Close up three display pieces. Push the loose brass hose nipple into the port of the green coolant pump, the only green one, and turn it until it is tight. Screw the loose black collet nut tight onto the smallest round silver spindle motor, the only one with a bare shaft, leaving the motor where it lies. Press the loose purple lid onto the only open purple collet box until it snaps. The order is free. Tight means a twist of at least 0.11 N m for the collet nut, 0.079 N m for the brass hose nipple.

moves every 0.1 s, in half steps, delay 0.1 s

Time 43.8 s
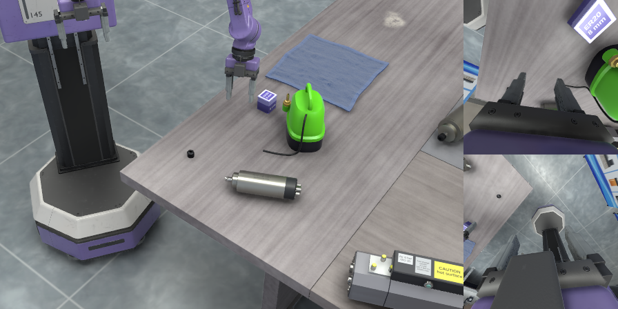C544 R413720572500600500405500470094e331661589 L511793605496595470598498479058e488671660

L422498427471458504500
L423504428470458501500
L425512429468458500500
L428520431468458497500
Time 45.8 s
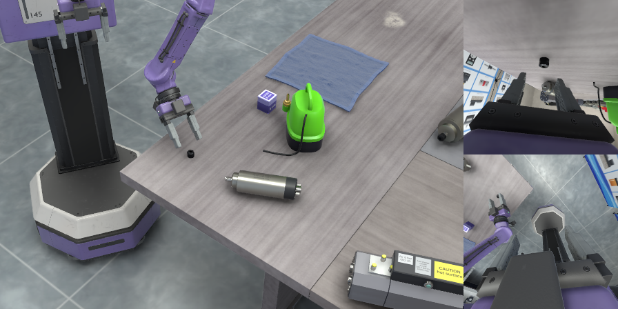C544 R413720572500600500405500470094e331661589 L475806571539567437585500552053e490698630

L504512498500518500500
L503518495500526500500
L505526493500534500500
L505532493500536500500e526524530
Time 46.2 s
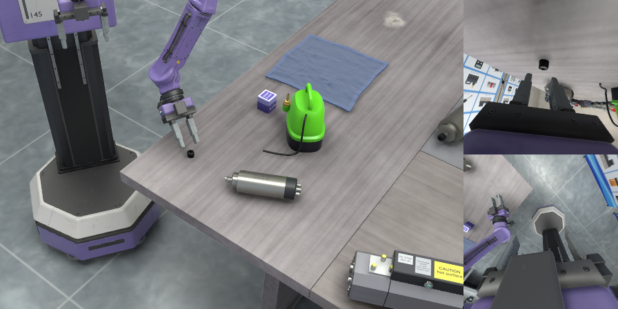C544 R413720572500600500405500470094e331661589 L475808570533567433590500544036e491699631

L505536493502528501500
L503536492
L503530492
L502522494500502500500
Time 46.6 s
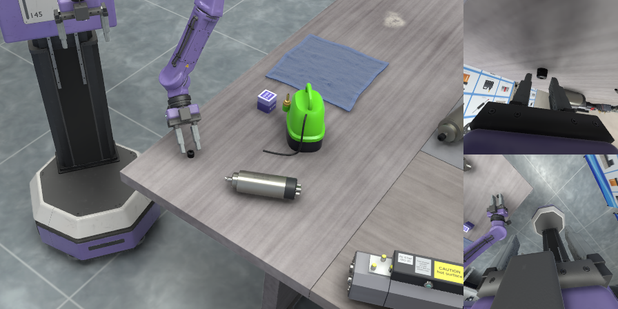C544 R413720572500600500405500470094e331661589 L476814569522567429595500530036e494704634

hold
hold
hold
hold
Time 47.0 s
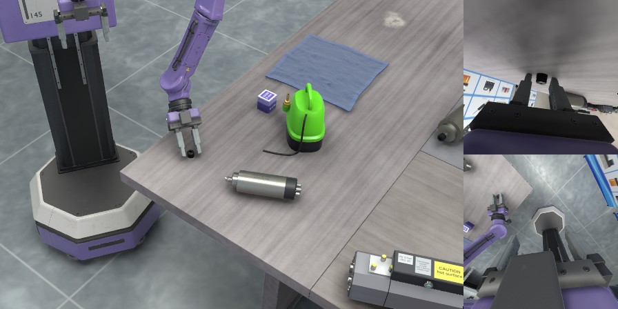C544 R413720572500600500405500470094e331661589 L476816568522567429595500530036e494705633

hold
L500500500500500500464
hold
hold
hold
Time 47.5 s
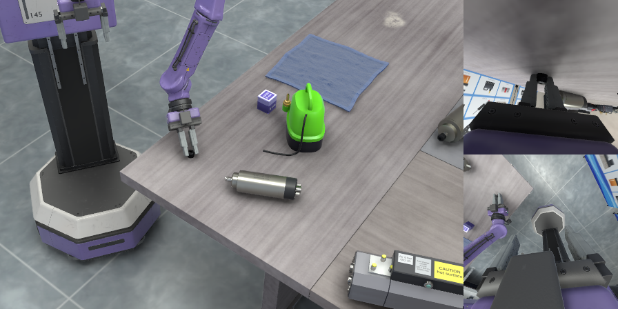C544 R413720572500600500405500470094e331661589 L476816568522567429596500530019e494705633

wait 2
L500498500
L498486499
L498472499501502498500
L504466491504508491500
L509470484509516480500
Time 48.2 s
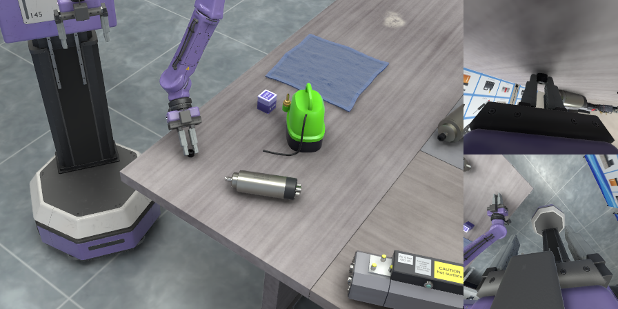C544 R413720572500600500405500470094e331661589 L476814568522567429596500530019e494703634

L514482476510524471500
L516492472514528466500
L518498471515530464500
L518500471516530462500
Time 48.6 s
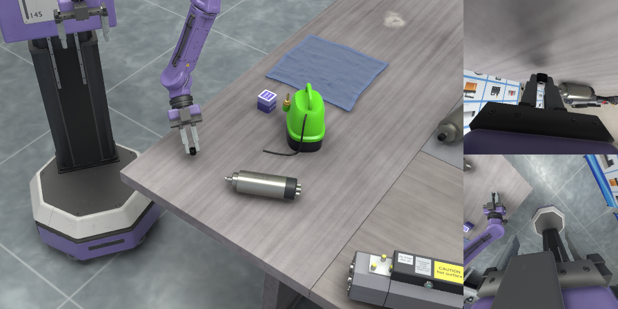C544 R413720572500600500405500470094e331661589 L478811565523568430597483516019e488697628

L519500469516530462500
L518500471516530462500e453484456
L517500468516530462500e452486457
L516500470516530462500e451490459
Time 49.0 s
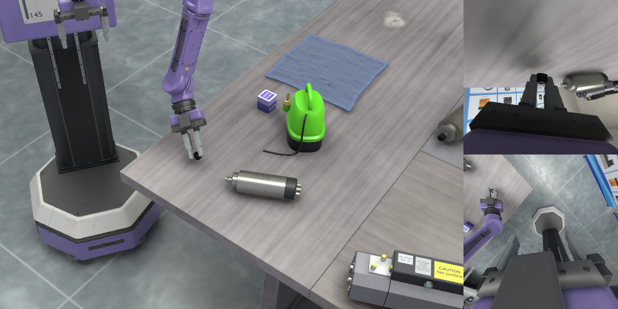C544 R413720572500600500405500470094e331661589 L481811560526569432594465500019e482694622

L518500471516530462500
L518500471516530462500
L519498469514530461500
L516500470514530461500
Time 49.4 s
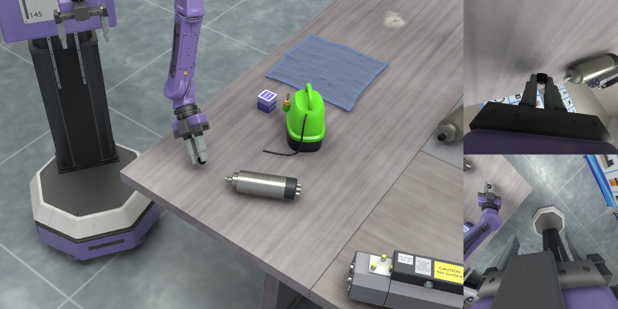C544 R413720572500600500405500470094e331661589 L484811555529569434581446478019e472692614

L517498468514530461500
L517498468516528462500
L519498469516528462500
L516500470515530464500
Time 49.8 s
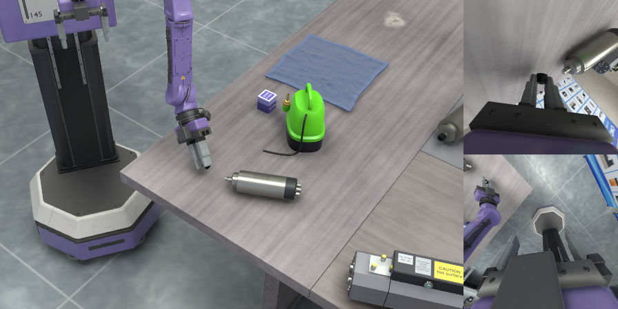C544 R413720572500600500405500470094e331661589 L487811551532568434566434463019e465693610

L518500471515530464500
L518500471515530464500
L519498469516530462500
L519498469516530462500e456520479
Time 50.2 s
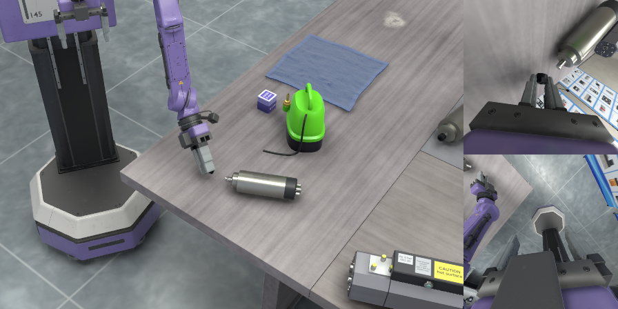C544 R413720572500600500405500470094e331661589 L490811545535567435541426446019e455695605

L516498470516528462500e458522481
L515498471514526466500e462522484
L511500476509522472500
L509500484506516480500
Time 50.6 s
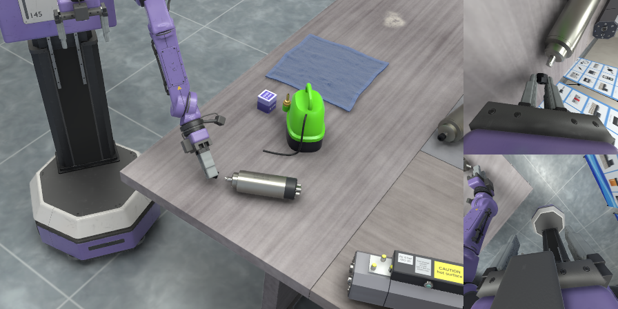C544 R413720572500600500405500470094e331661589 L493811540538565435517426435019e449699602

hold
L502498497502504494500
hold
hold
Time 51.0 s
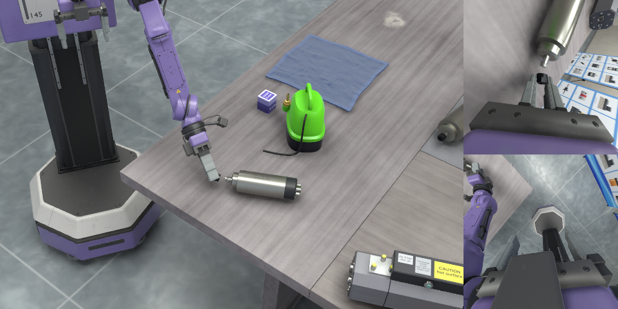C544 R413720572500600500405500470094e331661589 L494811539539564434508426433019e447700601

hold
L506500502
L511502502500502500500
L517502504
L517502504
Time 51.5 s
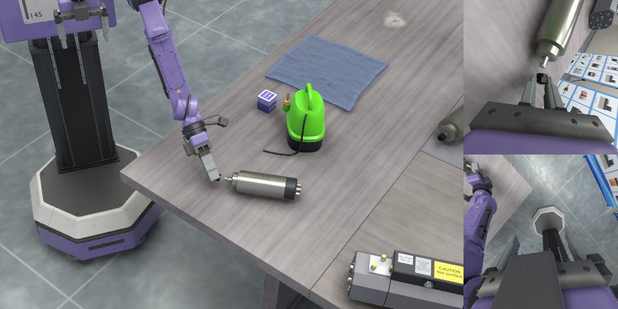C544 R413720572500600500405500470094e331661589 L495811539539564434507426433019e449700601

L515502503
L512500501
L507502500
L506504499
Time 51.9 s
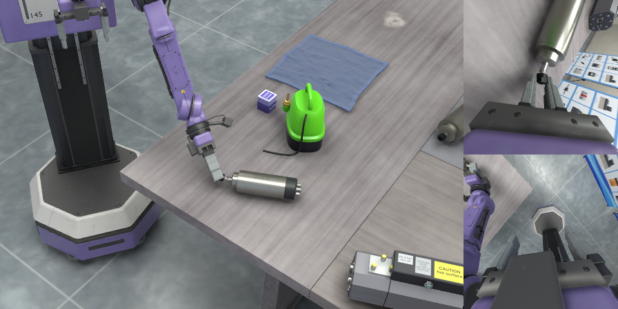C544 R413720572500600500405500470094e331661589 L497811539539564434507426433019e451700602

L504506501500500493500
L504506501497500486500
L503506499494500474500
L503506499492500466500e440546481
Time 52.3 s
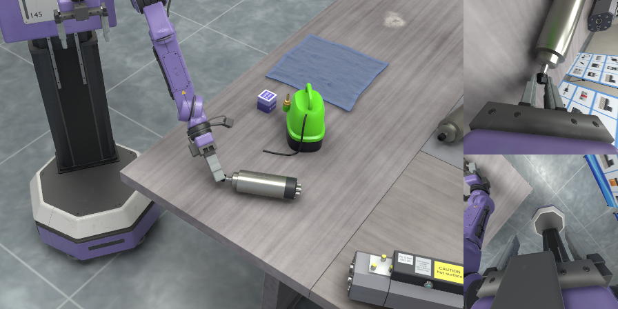C544 R413720572500600500405500470094e331661589 L498812539541562433504425433019e447703600

L502504497493500464500e454544486
L504504498494500467500e472540491
L506504499496500478500
hold
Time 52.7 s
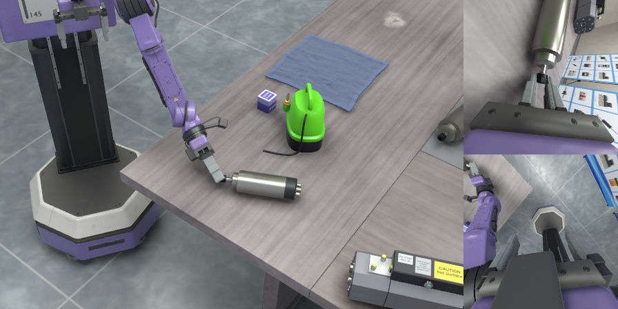C544 R413720572500600500405500470094e331661589 L498812539552550430489423437019e441710598

hold
hold
hold
L503502499e509498501
L503500499e513496502
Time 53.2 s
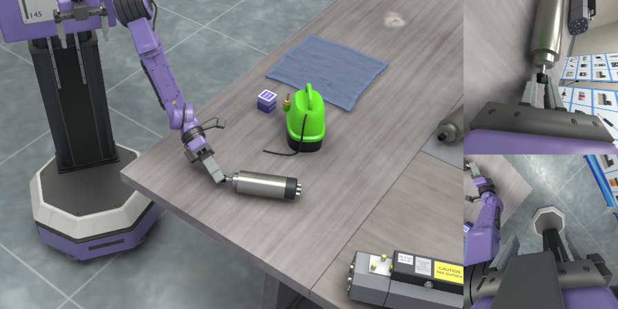C544 R413720572500600500405500470094e331661589 L499812539553548430487423437019e440710598

Le513496502
hold
hold
hold
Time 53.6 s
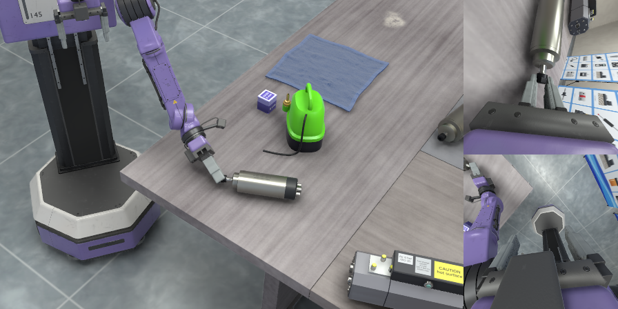C544 R413720572500600500405500470094e331661589 L499812539553548430487423437019e442709598

L503500499501500498516
L500500500e504498501
Le512500501
hold
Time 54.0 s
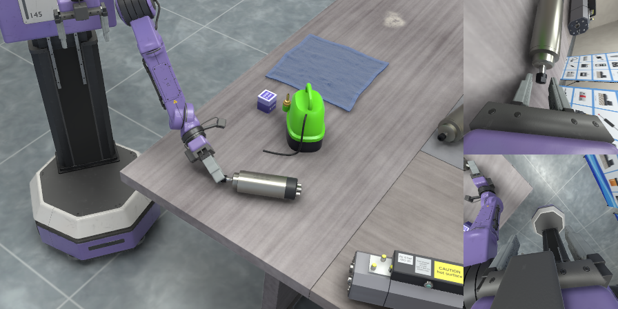C544 R413720572500600500405500470094e331661589 L499812539553548430486424437034e442709598

L499500502500496500500
L495488511498486499500e494486501
L489472519497472498500e491470503
L489446519493460495500e487456505
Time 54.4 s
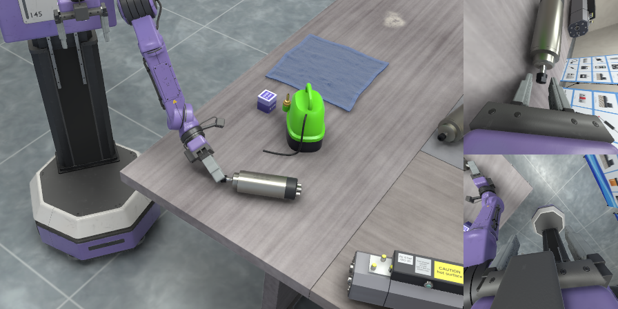C544 R413720572500600500405500470094e331661589 L498811540558547433490423437035e443707599

L491426513495454494500e477444509
L494412508495454494500e478438511
L494412505492454497500e490438515
L497436505479456510500e510454514
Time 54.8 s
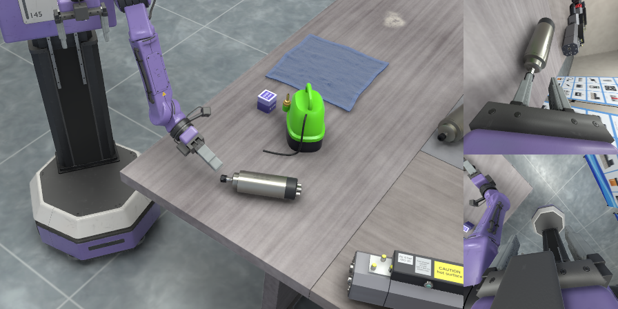C544 R413720572500600500405500470094e331661589 L497800542572543446501421438035e440701600

L498464503459458525500
L502488501434456540500
L501498498415452551500
L501500498402446559500
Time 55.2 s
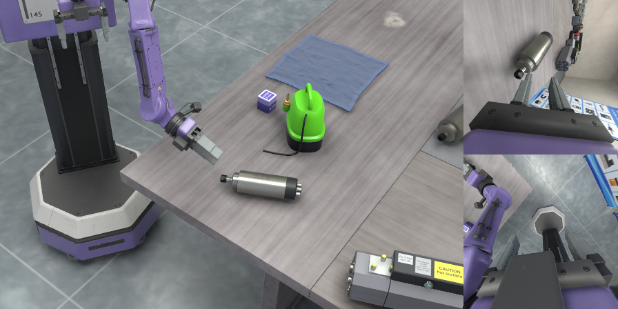C544 R413720572500600500405500470094e331661589 L497794542578542454530410468035e445695602

L500500500397444563500e555502511
L500500500395444561500
L500500500395444561500
L500500500395444561500
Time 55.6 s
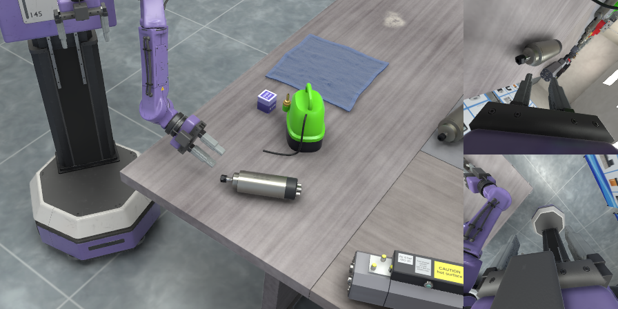C544 R413720572500600500405500470094e331661589 L497794542578542454559426532035e454695604

L500498500394444563500
L500498500394444563500
L500500500394442563500
L500500500394442563500
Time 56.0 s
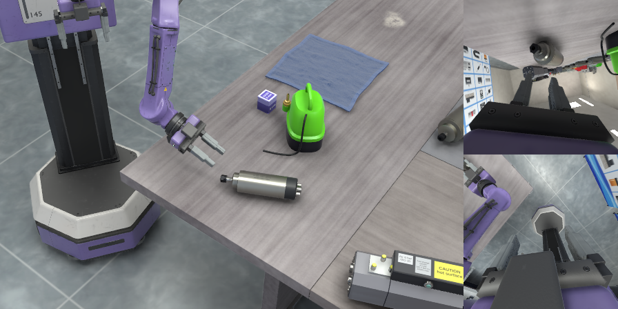C544 R413720572500600500405500470094e330661589 L497794542578542454557482580035e464697607

L500500500394442563500e563528529
L500500500395444561500
L502500501395444561500
L502498501395444561500
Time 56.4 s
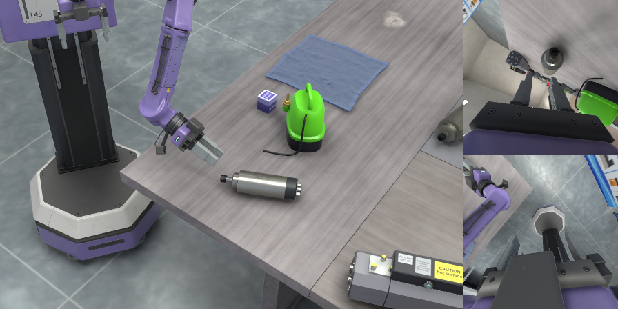C544 R413720572500600500405500470094e330661589 L497794542578543454529540587035e471701611

L500500500394442563500
L500500500394442563500
L500500500395444561500
L500500500395444561500
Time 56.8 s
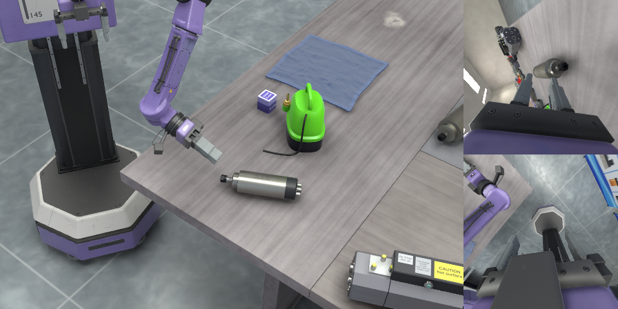C544 R413720572500600500405500470094e331661589 L497794542578543455478587544035e481708616

L500500500396444560500
L502500501407450555500
L501506498421458545500
L501542491439468536500
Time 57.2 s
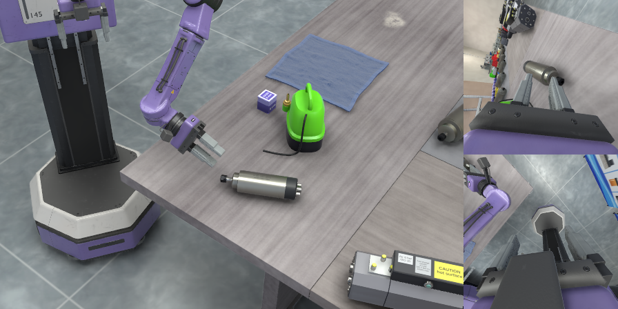C544 R413720572500600500405500470094e331661589 L497794542578543454446583486035e486714621

L502580482453474526500
L510594478470484518500
L517580475
L525554478
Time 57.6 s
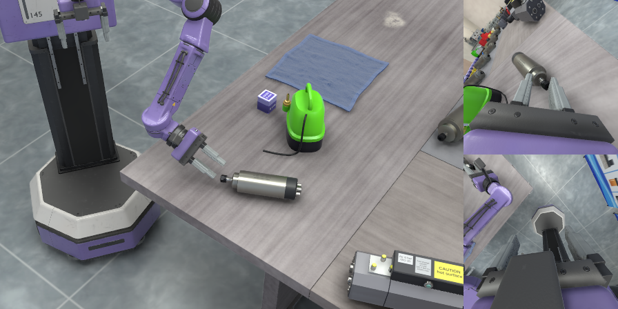C544 R413720572500600500405500470094e331661589 L498806539578542455440571462035e483726619

L525532481
L519516486
hold
hold
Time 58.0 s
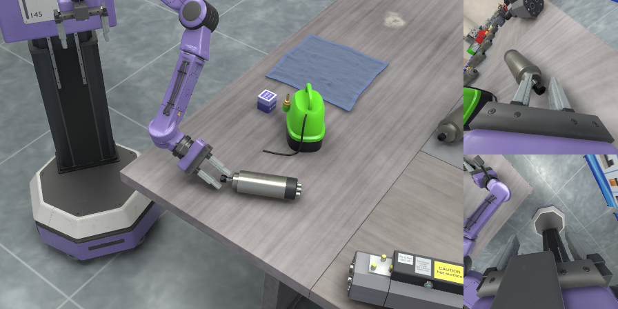C544 R413720572500600500405500470094e331661589 L502810537578543454440570462035e482729618

hold
hold
L502500501500500500497
L503500499
L503500499500498500497
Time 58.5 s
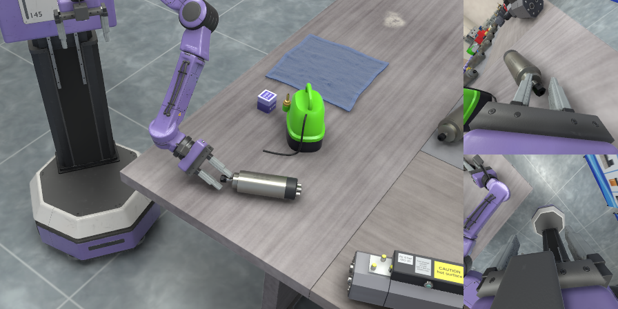C544 R413720572500600500405500470094e331661589 L502811536578543454439570462032e482729618

L503502499
L501504498500500500497
L503504499498500499500
L503508502486500503500
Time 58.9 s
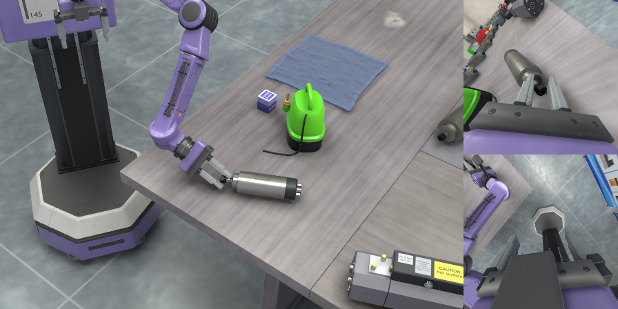C544 R413720572500600500405500470094e331661589 L502810536578542455440570462028e482730618

L504510505474500506500e511518515
L504512508468498512500e517520521
L504514508465496515500
L505512506468492519497
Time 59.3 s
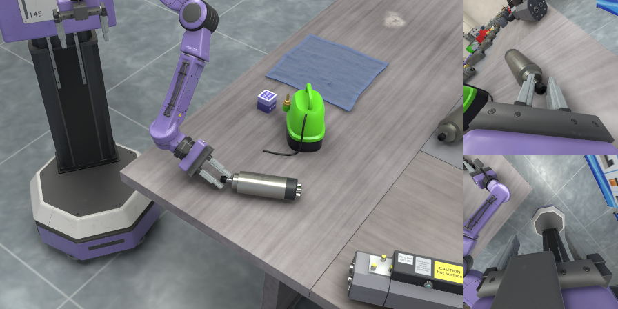C544 R412720572500600500405500470094e331661589 L502811537578538450439563452027e483732620

L505512506469490520500
L504512505471490521500
L501512506471490524500
L501512506471492524500
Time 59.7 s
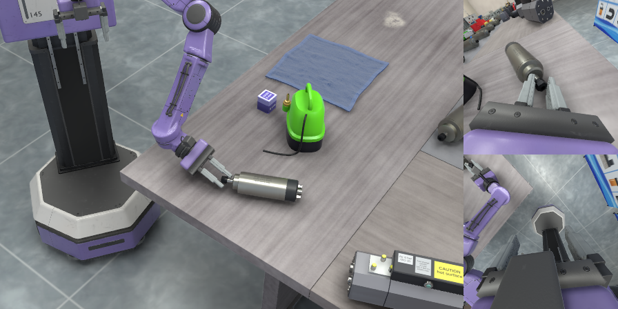C544 R412720572500600500405500470094e331661589 L503812538577537448436547439025e485734622

L502512504473492525497
L502512504473494525500
L501514503473494525500
L499510504
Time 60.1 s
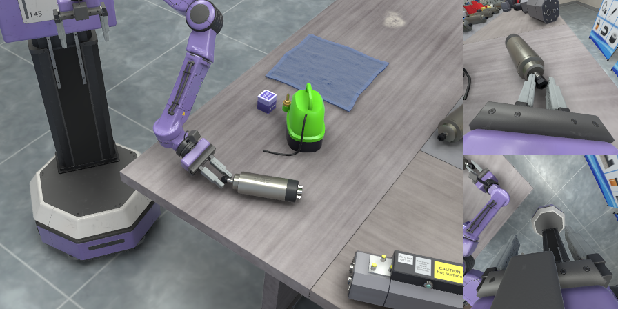C544 R412720572500600500405500470094e331661589 L503813538575538445434528430025e487735625

L497506505489498512500
hold
hold
L497502501
